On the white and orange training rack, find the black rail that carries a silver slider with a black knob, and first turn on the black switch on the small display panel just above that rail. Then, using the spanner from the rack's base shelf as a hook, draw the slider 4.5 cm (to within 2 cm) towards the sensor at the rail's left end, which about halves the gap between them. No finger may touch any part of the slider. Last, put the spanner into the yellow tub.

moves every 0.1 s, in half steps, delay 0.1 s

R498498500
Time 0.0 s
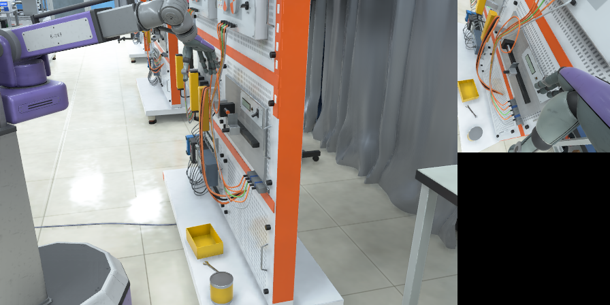C521 R471563602500600500556500583093t515490622i521603619m504605623r487605619l472601598e435518585

R498498502m500499500
Ri498500500m500485501r500493502l500498501
Ri496500500m500461494r500464501l501481507
Ri495500500m501442477r501442485l504457503
Rm502448466r503438464l509439482
Rm502469470r504460461l509451468
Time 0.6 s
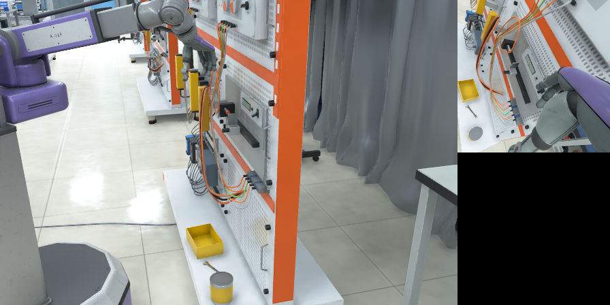C521 R471563602500600500556500583071t515490622i517603619m505549605r488549608l475560603e435518586

Ri499500500m501488483r503483471l507473470
Rm501496493r501497489l503492483
Rm500499497r500499495
R500504500r500499497
R500518500l501500498e500520500
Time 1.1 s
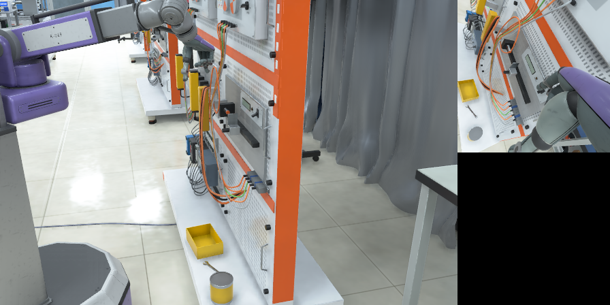C521 R471563602500600500556500583065t515490622i516603619m506536587r491532580l481533572e435518586

R500536500l501500499e500536500
R498548502e498548500
R498552502e498552500
R498550502e498550500
R500540500e500542500
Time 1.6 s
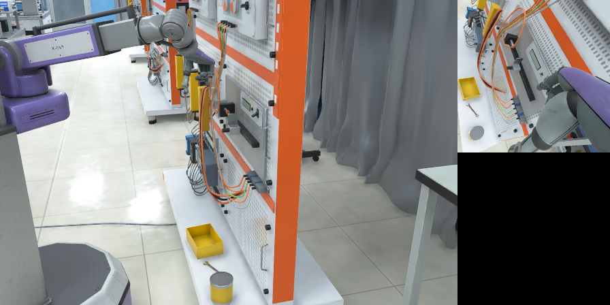C521 R471576602500600500556500583065t515490622i516603619m506536587r491532579l482532571e435530586

R500528500e500530500
hold
hold
hold
hold
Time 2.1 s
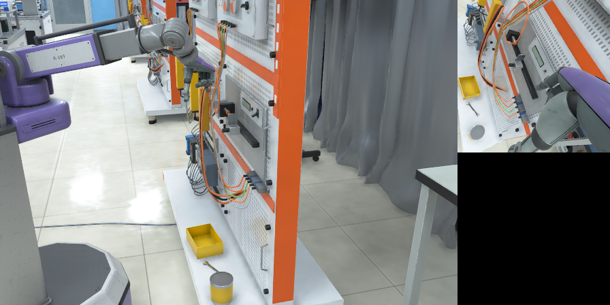C521 R471579602500600500556500583065t515490622i516603619m506536587r491532579l482532571e435534585

hold
R505510505504502497500t500503500i500498501
R514520510507504493500t500506500i500495502
R525536516512506488500t500509500i499492502
R534548521516506485500t500510500i499490503
R544562526521508481500t500510498i499490500
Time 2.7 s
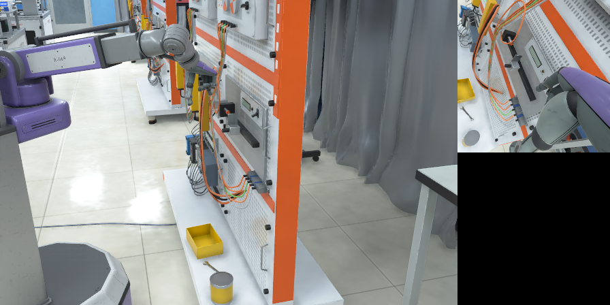C521 R474583604504600505557493582057t515496622i516599620m506536587r491532579l482532571e435539585

R551572529525512476500t500511491i500491495
R554578532527514476500t500511487i500491490
R554580534527514476500t500509488i501491486
R556580534527512476500t501509491i502491488
R556580534526514474500t502509494i502490493
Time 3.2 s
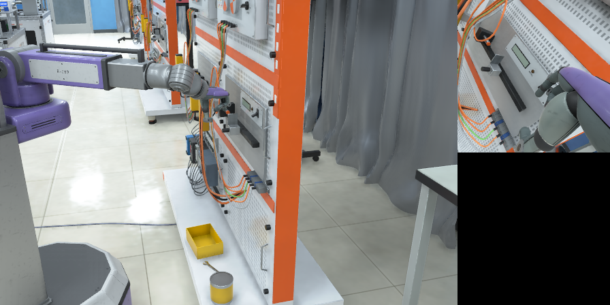C521 R489604613527593527561463570030t515513609i515581610m506536587r491532579l482532571e439569587

R556580534526514474500t502510496i502490497
R556578534525514476500t501511497i501490499
R552572532523512480500t500510499i500495500
R543560528520510483500t500503500i500495500
R532546521514508486500i500496500
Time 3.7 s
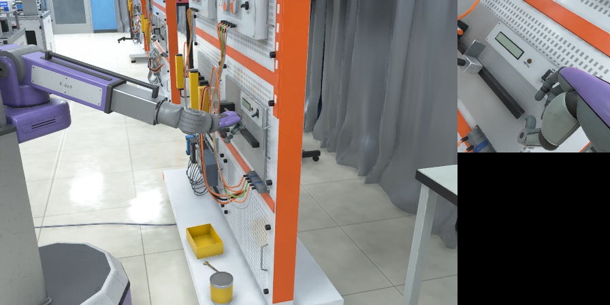C521 R504623622547578542558437552009t517528604i517569605m506536587r491532579l482532571e444597591

R521530515509506491500t500499500
R509514507505504495500t500502500
R502504502t500500499i500498499
Rt500505498i501494497m500499498r500499496l501500498
Rt500502500i500500499m500500501r500500499l501500500
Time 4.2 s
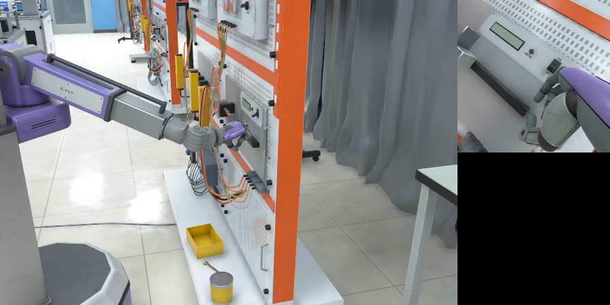C521 R509629625553572544556431546007t517529604i518565605m506536587r491532579l482532571e446604593

Rt501503499i501497499m500500499r500500498l501500500
Rt500499501i499503501m500501501r500500501l500500502
R500498502l500500501
R498496502t500499501m500500501
hold
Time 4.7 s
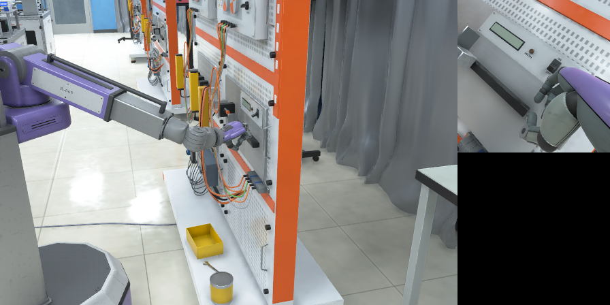C521 R509628625553572544556431546005t517531604i518565604m506537587r491531578l482532570e446603593

hold
hold
R507498509
R517498518
R522498525
R524498527
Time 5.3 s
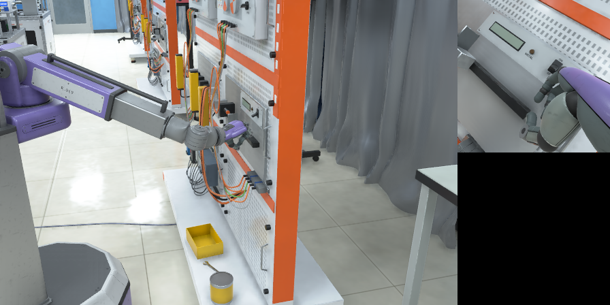C521 R511628627553572544556431546005t518531604i518565605m506536587r491531579l482532570e449603596

R522496523
R517492516
R509488509
R505484503
R502480502
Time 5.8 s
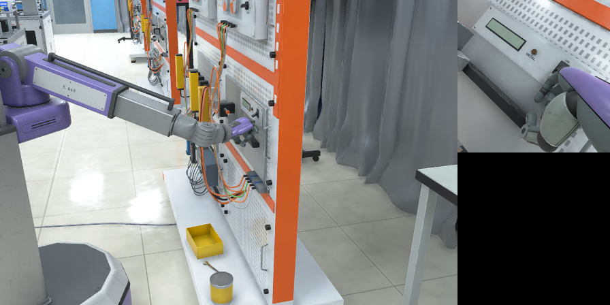C521 R515627632553572544556431546005t518531604i518565605m506536587r491531579l482532570e452602599

R500478500
R498476500
R498478500
R498484500
R498488500
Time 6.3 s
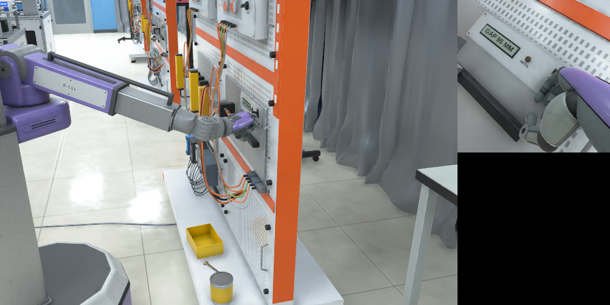C521 R515621632553572544556431546005t518531604i518565605m506536587r491531579l482532570e452597599

hold
R498496500
hold
Ri500502501
R496498501
R485502496
R471510494
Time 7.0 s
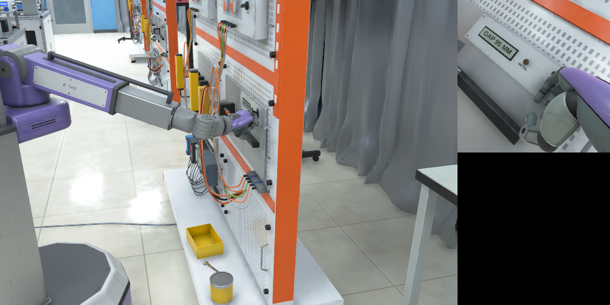C521 R515621632553572544555431546005t518531604i518565605m506536587r491531579l482532570e452597599

R455528497497500505500
R446544504491500509500
R444566517486500516500i500499500
R448582528481498523500
R451592536478498526500
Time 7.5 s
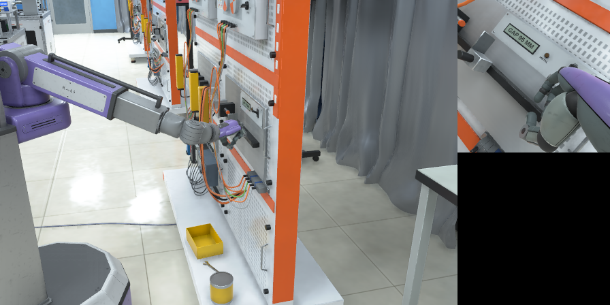C521 R501635634545581538562441551005t518531604i518565605m506536587r491531579l482532570e441603602

R451592536478500526500
R451592536478500526500
R453592534478498526500
R453590534478498526500
R453592536478500526500
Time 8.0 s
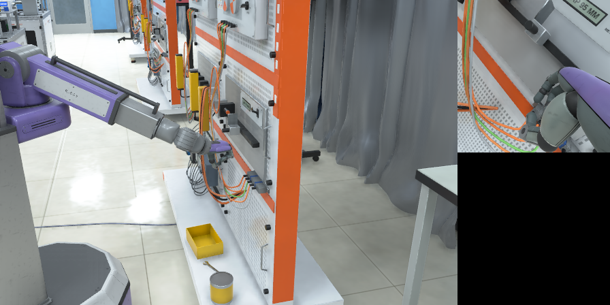C521 R488661642525595521572468561005t518530604i518565605m506536587r491531579l482532570e435612614

R451592536478500526500
R453590534480498525500
R456582531481498521500
R464570528485500519500
R473554520488500514500
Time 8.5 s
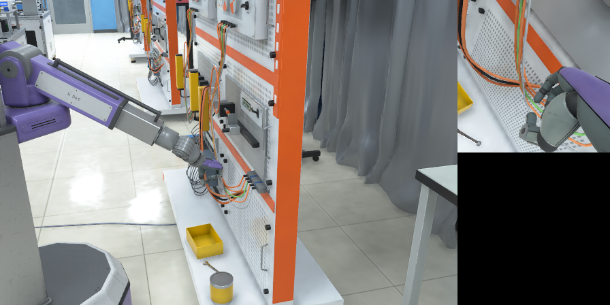C521 R477682649506600505576492565005t518530604i518565605m506536587r491531579l482532570e433621625

R482534513491500509500
R489516506
R496504503
hold
hold
hold
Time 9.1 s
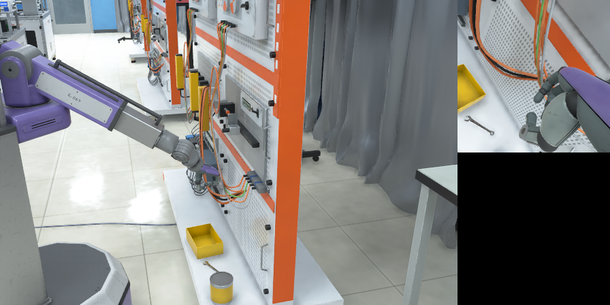C521 R473689652501600500576499565005t518530604i518565605m506536587r491531579l482532570e433626630

R500502500
R500508500e502508500
R500516500e502516500
R500524500e502524500
R500530500e502530500
R498538500e502536500
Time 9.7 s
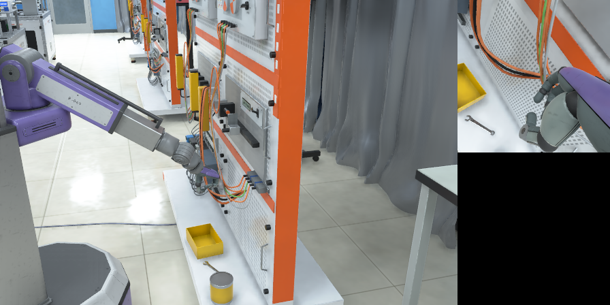C521 R473693652501600500576500565005t518530604i518565605m506536587r491531579l482532570e433631630

R498544500e500544500
R498550500e502550500
R500554500e502554500
R500558500e504558499
R500554500e504554499
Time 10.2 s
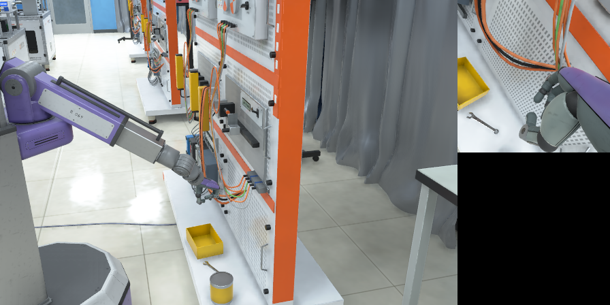C521 R473706652501600500576500565005t518530604i518565605m506536587r491531579l482532570e433645630

R500550500e502550500
R500544500e502546500
R500544500e502544500
R500544500e502544500
R500544500e502546500
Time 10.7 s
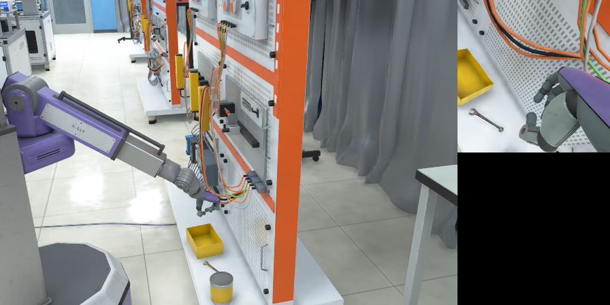C521 R473719652501600500576499565005t518530604i518565605m506536587r491531579l482532570e433657630

R498544500e502546500
R498546500e502546500
R500548500e502548500
R500548500e502548500
R500548500e502548500
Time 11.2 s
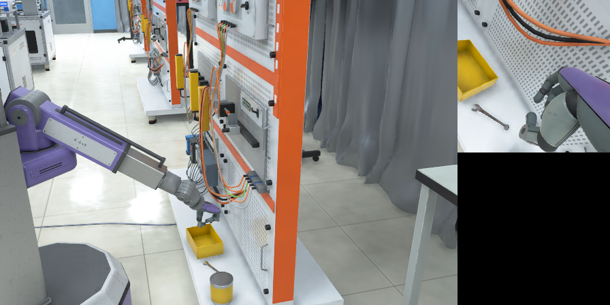C521 R473732652501600500576499565005t518530604i518565605m506536587r491531579l482532570e433670630

R500548500e502548500
R500546500e502546500
R500546500e502546500
R500546500e502546500
R500546500e502546500
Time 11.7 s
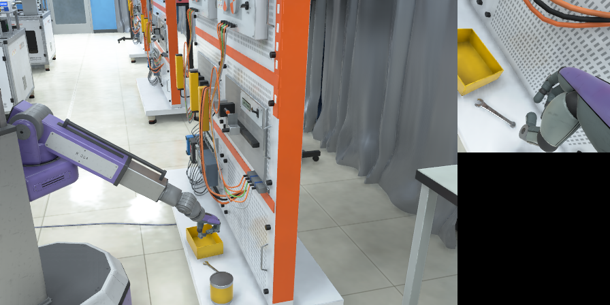C521 R473745652501600500576499565005t518530604i518565605m506536587r491531579l482532570e433683630

R498544500e500544500
R498542500e500544500
R500544500e502544500
R500546500e502546500
R500546500e502546500
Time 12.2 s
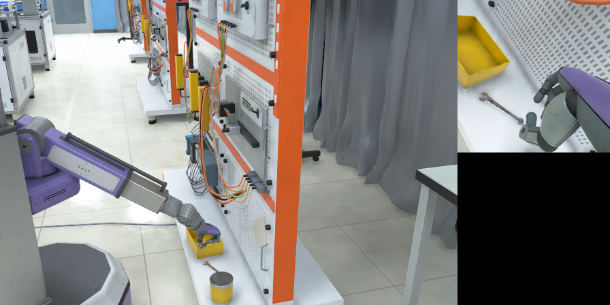C521 R473756652501600500576499565005t518530604i518565605m506536587r491531579l482532570e433692630

R500546500e502548500
R500546500e502546500
R500548500e502548500
R500546500e502546500
R500544500e502544500
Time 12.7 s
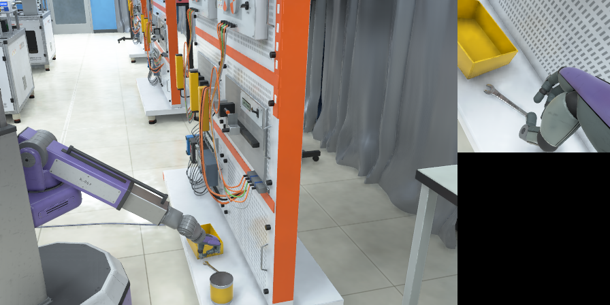C521 R473768652501600500576499565005t518530604i518565605m506536587r491531579l482532570e433705630

R500536500e500538500
R500530500e500532500
R500524500e502524500
R500516500
R498508500
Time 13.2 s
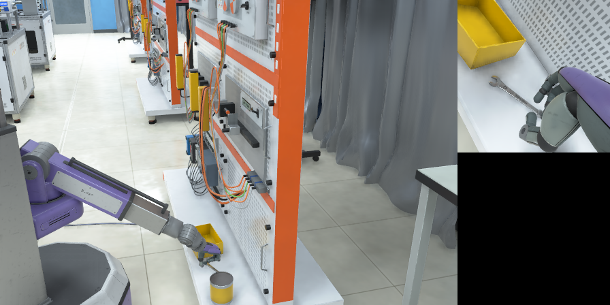C521 R473777652501600500576499565005t518530604i518565605m506536587r491531579l482532570e433714630

hold
R500502500
hold
hold
hold
R504506510
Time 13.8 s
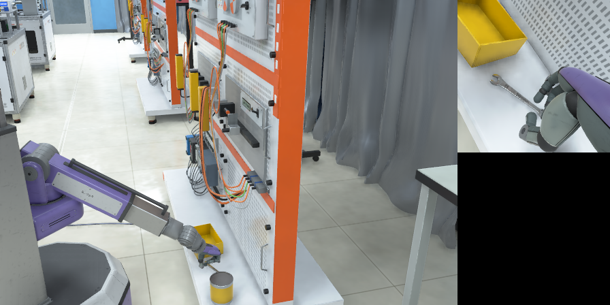C521 R473779652501600500576499565005t518530604i518565605m506536587r491531579l482532570e433715630

R507514519
R511526531
R512532541500500502500
R513536543
R512536537
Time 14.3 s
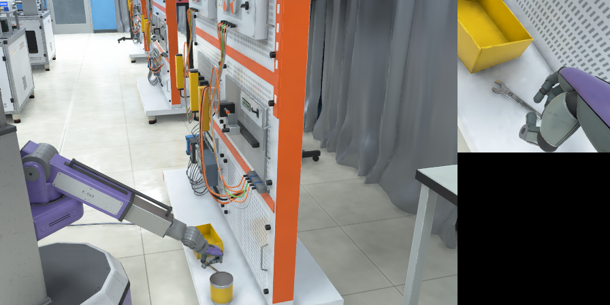C521 R475784659500600500576500565005t518530604i518565605m506536587r491531579l482532570e435720635

R508534523
R503528508
R500522500
R500516500
hold
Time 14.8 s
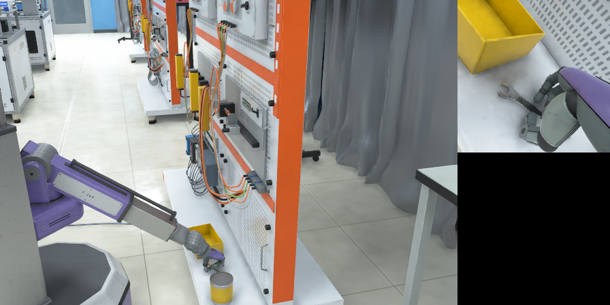C521 R477792663500600500576500565005t518530604i518564605m506536587r491531579l482532570e438727639

hold
R498504498i499502501
hold
Rt500502500i500499501
Rt500505500i500496500
hold
Rt500504500i501496500
Ri501496500
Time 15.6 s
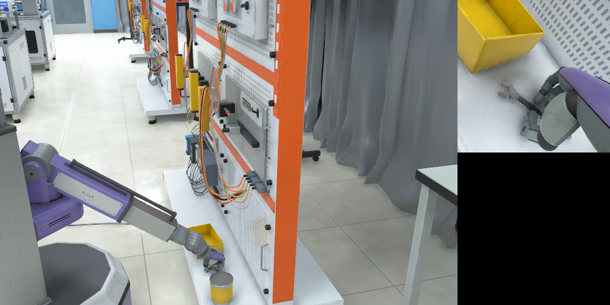C521 R477792663500600500576500565000t518535604i519561603m506536587r491531579l482532570e438728639

hold
Ri500496500
Rt500499500i500499500m500500499r500500499
Rt500501499i500498499m500498496r500499496l501500497
Rt500502498l502499496
Rt500504499i500497499m500498496r500499496
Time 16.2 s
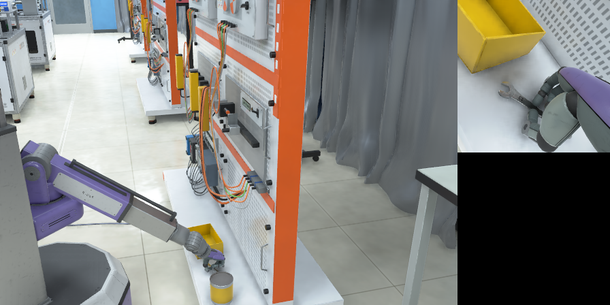C521 R477792663500600500576500565000t518536603i519557603m506535584r491531576l482532568e438728639

Rm500498496r500499496l502499496
Rm500498496r500499496l501499496
Rm500499496r500499496
R498498500m500499496r500499496l501500497
R498492500r500499496
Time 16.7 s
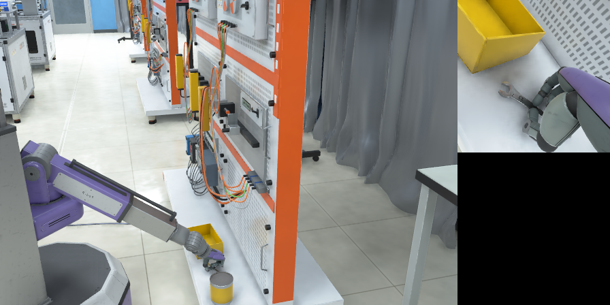C521 R477792663500600500576500565000t518537604i519557603m506533578r492529571l483530562e438728639

R498484500t500503498i501496498m500500497r500499496
R496478499t500504498m500500497l500501499
R493476497r500500497
R493478497
R496484499
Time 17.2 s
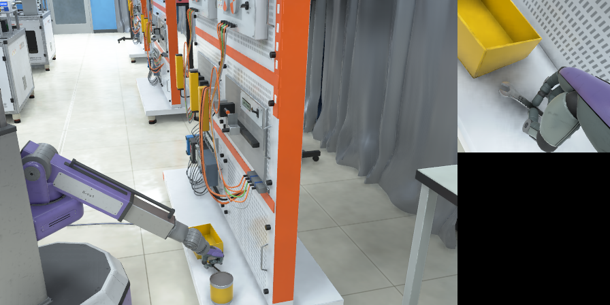C521 R476787662500600500576500565000t518537604i519557604m506533574r492529568l483531560e436723639

hold
hold
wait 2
R499486496500502500500
R497468492500504500500t500503498r500501498
R496446488500508500500m500500501l501500501
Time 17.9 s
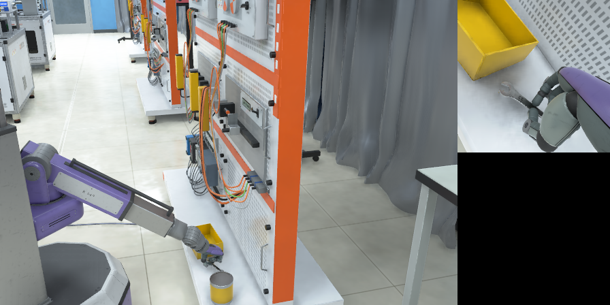C521 R475785662500600500577500564000t518537604i519557604m506532574r492529568l483531560e436722639

R496426484500510500500r500501499l501500502
R495408479500514500500m500501502
R492396477500516498500i500497498r499500500l500500503
R492388475502516498500r499500500
R492388475502516500500
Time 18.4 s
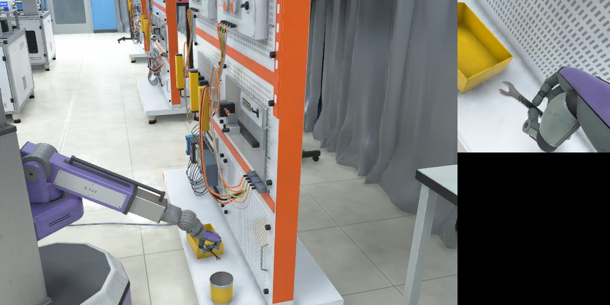C521 R474763657501600500584499555000t518537604i519557604m507533576r492530569l483531561e431704636

R494390477500516500500t500502499m500500501
R496390476500516500500r500500499l501500502
R499388478500516500500
R501390480500518500500r500500499
R505390481500518500500
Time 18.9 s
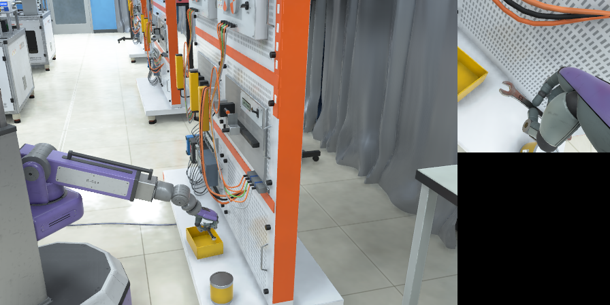C521 R473730650501600501592499540000t518537604i519557604m507533577r492530570l483531562e424674633

R507388483500516500500
R512390486500516500500
R516388487500518500500
R519390489500518500500
R521390489500518500500
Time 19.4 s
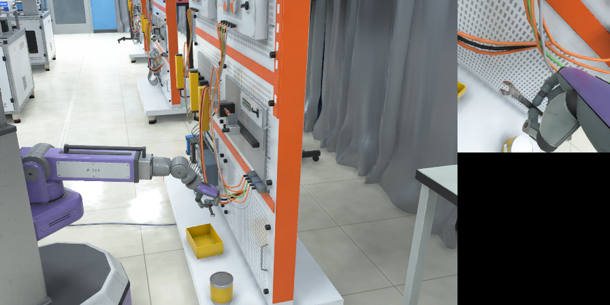C521 R476701646501600501597499525000t518537604i519557604m507533577r492530570l483531562e425651633

R521390491500518500500
R523390492500518500500
R525390494498518500500
R525388494498518500500
R526388496498518500500
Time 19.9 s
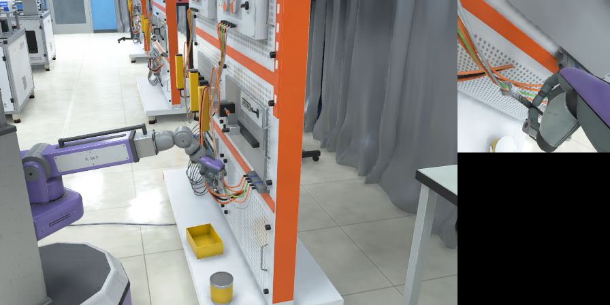C521 R482672644501600500600499508000t518537604i519557604m507533577r492530570l483531562e430627635

R526392500500518502500
R525390504500518502500
R523392507500516500500
R519402507498514500500
R517416507498514500500
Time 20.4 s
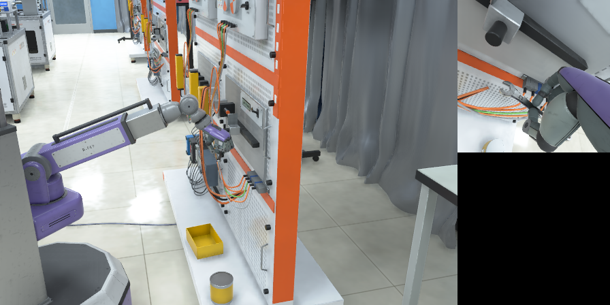C521 R489644645500600500600500493000t518537604i519557603m507533577r492530570l483531562e438603640

R513436506500510500500
R509456505500506500500
R504478501
hold
hold
